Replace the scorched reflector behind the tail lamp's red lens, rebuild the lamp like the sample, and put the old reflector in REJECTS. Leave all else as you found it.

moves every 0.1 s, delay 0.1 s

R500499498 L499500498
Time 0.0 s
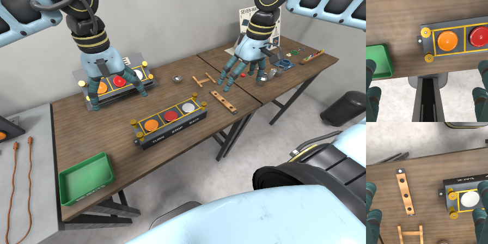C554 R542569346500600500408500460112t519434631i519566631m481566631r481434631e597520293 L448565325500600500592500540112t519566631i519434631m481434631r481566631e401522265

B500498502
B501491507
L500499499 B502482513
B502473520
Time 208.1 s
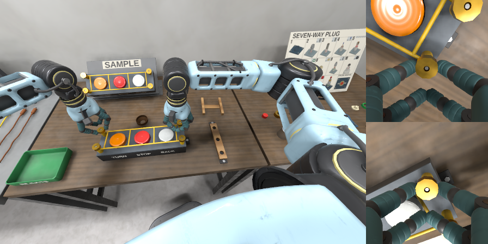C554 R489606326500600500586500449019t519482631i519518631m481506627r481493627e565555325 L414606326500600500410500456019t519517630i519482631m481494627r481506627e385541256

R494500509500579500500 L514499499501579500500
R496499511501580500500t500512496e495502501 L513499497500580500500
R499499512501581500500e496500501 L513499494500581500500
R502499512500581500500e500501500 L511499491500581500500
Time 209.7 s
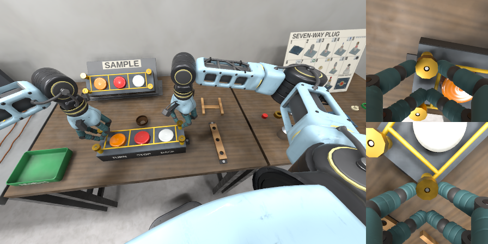C554 R495607333500600500441500581019t518483630i519518631m481505627r481493627e571557323 L416606317500600500600500505019t519517630i519482631m481494627r481506627e380545250

R502499487499581500500i499481492 L488499504500581500500
R500500486499581500500 L489499506500581500500
R497500487500580500500i499480492 L492499509500581500500e503500504
R494500488500580500500e494502502 L494500510500581500500e505500507
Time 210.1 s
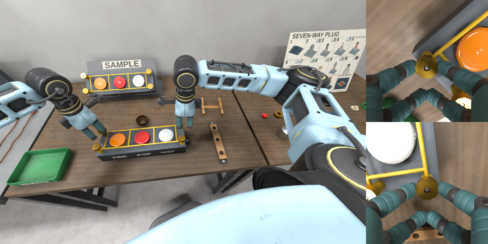C554 R495607329500600500526500597019t518483630i519518631m481505627r481493627e571559322 L413606319500600500567500425019t519517631i519482631m481494627r481506627e380546251

R492499490500581500500e491502503 L497499511501581500500e506500509
R491499492500573500500t500509497i499485494m500495497r500505497e491503503 L499499511500573500500t500490497i500516494m500505497r500494497
R496499496500532500500t500503499i500495498m500498499r500502499e495500502 L500499504500531500500t500497499i500506498m500502499r500498499
R503500501500484500500t500499500i500501500m500501500r500499500 L500499496500483500500t500501500i500499500m500499500r500501500
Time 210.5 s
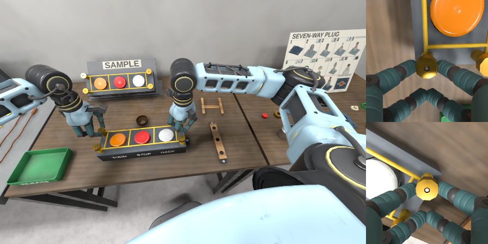C554 R493607326500600500589500546020t518482630i519518631m481506627r481493627e569560323 L411607323500600500489500401019t519518631i519482631m481493627r481506627e381546253

R507500505500446500500t500497500i500503500m500503500r500497500 L502499490500446500500t500503500i500497500m500497500r500503500
R509499508500428500500t500499500i500501500m500501500r500499500 L503499488500429500500t500500499i500499500m500499500r500501500
R507499509500421500500t500498500i500502500m500502500r500498500 L506499488500422500500t500501500i500498500m500498500r500502500
R505499511500420500500i500495500m500507504r500494504 L508500489500420500500t500496500i500505500m500494504r500507504
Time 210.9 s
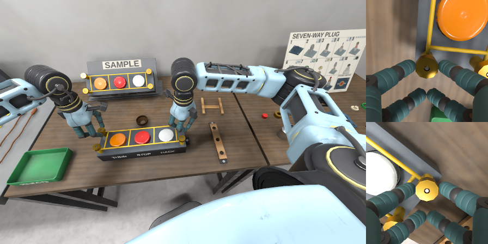C554 R495606328500600500554500584025t518480631i519521631m481508627r481491627e571559322 L412606320500600500540500408024t519520631i519479631m481491627r481508627e380546251

R502499512500419500500e500495501 L510500491500419500500e499496499
R500499511500423500500i500498500e497494502 L511500493500423500500t500501500i500502500
R499499507500443500500t501504499i500494498m500497499r500503499 L508499495500443500500t500497499i500507498m500503499r500496499
R499500503t501509497i500487495m500488495r500512495 L505499497500467500500t500491497i500514495m500512495r500488495
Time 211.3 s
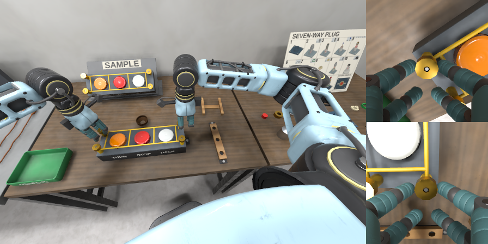C554 R495606331500600500471500596024t518479631i519519631m481514631r481486631e571557323 L415606318500600500596500471023t519520631i519480632m481486631r481514631e379544250

Rt500513496i500481492m500483492r500517492 Lt500487495i500520492m500517492r500483492
Rt500511496m500487494
Rt500511496i500481492m500490495r500510495 Lt500487495i500521491m500511495r500489495
Lt500489496i500519492m500509496r500491496
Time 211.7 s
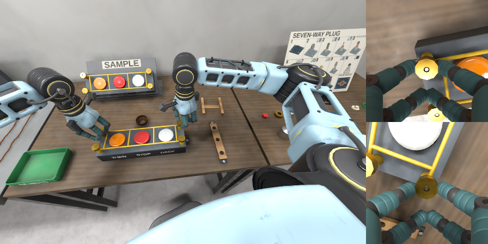C554 R495606332500600500454501589020t519482630i519518631m481506627r481494628e571557322 L416606317500600500599500490020t519518630i519481631m481494628r481506627e379544250

R499499497500504500500t500511497 L499499498500504500500t500488496i500521491m500510495r500490495
R500499494500524500500m500490496 L496499499500525500500
R501499490500548500500 L492499500500549500500
R501499487500568500500 L490499503501568500500
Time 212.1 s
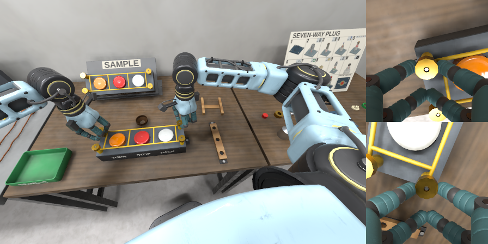C554 R495606331500600499465501594020t518482630i519518631m481505627r481494628e571557322 L415606318500600499597500477020t519517630i519482631m481494628r481506628e379544250

R499499486500577500500 L490499505501576499500e501501502
R497499486500581500500 L491499508500580500500
R495499487500581500500 L494499510500581500500
R492499489500581500500e490502503 L497499511500582500500
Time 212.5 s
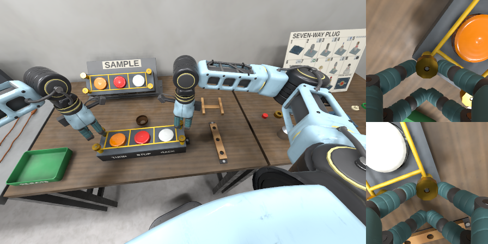C554 R495606328500600500546500589019t518482630i519518631m481505628r481494628e571559322 L412606320500600500549500413019t519517630i519482631m481494628r481506628e380545251

R491500491500577500500t500508497i500484494m500493497r500507497 L499499511501578500500t499489497i500517494m500508497r500492497
R492500494500557500500t500505499i500490497m500499500r500502500 L500499508501557500500t499493498i500511496m500502499r500498499
R496500496500533500500t501504499i500491497r500501500 Lt499494498i500510497m500501500r500499500
Ri500490497 L498500501500514500500t499492498i500512496m500504499r500496499
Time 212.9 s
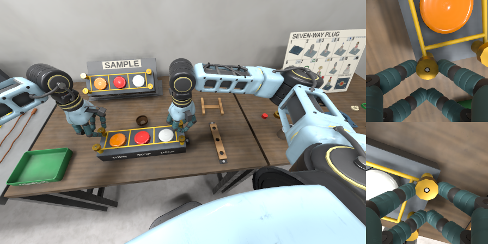C554 R492606325500600500594500533020t518481631i519518631m481506628r481493628e568560323 L412606323500600500475500403020t519518631i519482631m481493628r481506628e381546253

Ri500492497m500500499r500501499 Lt499491497i500513495m500505498r500495498
R500500499500502500500 Li500514495m500506497r500494497
Lt500489496i500516494m500508496r500492496
Lt500488496i500518493m500509495r500491495
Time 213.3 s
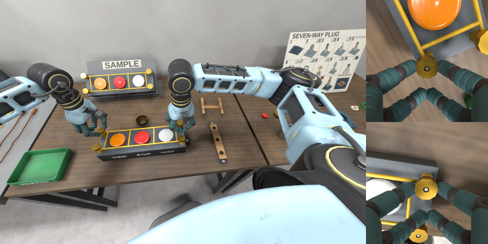C554 R492607325500600500597500526020t519481631i519517631m481507628r481493628e568560323 L412606324500600500467500405020t519518631i519482631m481494628r481506628e381546253

Lt500487495i500520491m500511494r500489494
R500499499t500504499i500494499m500499500r500501500 Lt500490497i500515494m500508496r500492496
Rt500501500i500498500 L500499499t500497499i500505498m500503499r500497499
R500497499t500499500i500501500m500501500r500499500 L500497499t500501500i500499500m500499500r500501500
R500493499t500497500i500503500m500503500r500497500 L500493499t500503500i500497500m500497500r500504500
R501485499t500500499i500500499m500501500r500499500 L502486501500499500500t500501500i500499500m500499500r500501500
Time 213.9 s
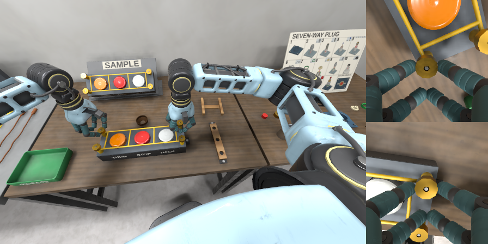C554 R492606325500600500597500526024t519479631i519519631m481508628r481492628e568560323 L412606324500600500468500405023t519519631i519480631m481492628r481507628e382546253

R506470500500497500500t500498500i500501500m500502500r500498500 L513477508500495500500t500502500i500498500m500498500r500502500
R514457500500495500500t500491500i500509500m500515501r500486501 L527471517500490500500t500509500i500492500m500486502r500514502
R531457503500493500500t500479501i500521501m500529503r500472503 L543476528500486500500t500517500i500484500m500475502r500525502
R545465505500493500500t500474500i500527500m500535502r500465502 L555486536500484500500t500513500i500487500m500476502r500524502
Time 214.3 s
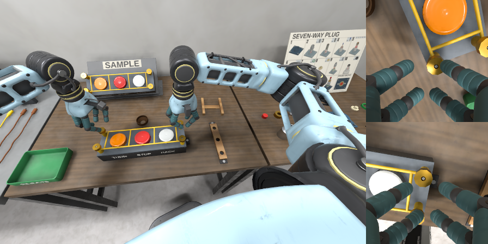C554 R496595326500600500595500530041t519470631i519527631m481520630r481480630e571556323 L418598328500600500476500403039t519528631i519473631m481481630r481519630e387543259

R550479505500493500500t500482500m500527501r500473501 L562498540500483500500t500508500i500491500
R544489504500494500500m500516500 L564508541501483500500r500509501
R530496502r500493500 L557525537501483500500m500496500
L547540530501483500500
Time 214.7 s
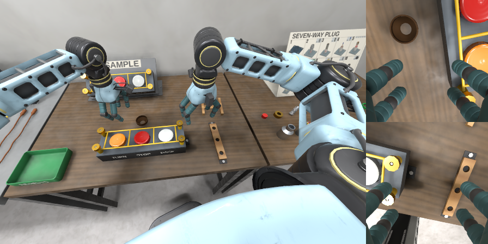C554 R509590327499600500593501536079t519452631i519547631m481546631r481454631e583553316 L437600341500600499494499400055t519536631i519464631m481466631r481535631e403544272

R505499499r500498500 L531547520501485500500r500501500
R500499499500500499500m500501500 L518545511502488500500
L508532504502492500500
R500499498
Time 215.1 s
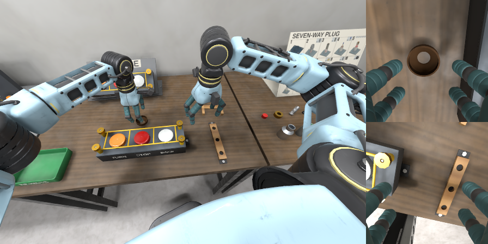C554 R511590327500600500593500537079t519452631i519548631m481548631r481452631e584553315 L445613346500600499509499400056t519536631i519464631m481465631r481536631e414551277

L500507499
hold
hold
hold
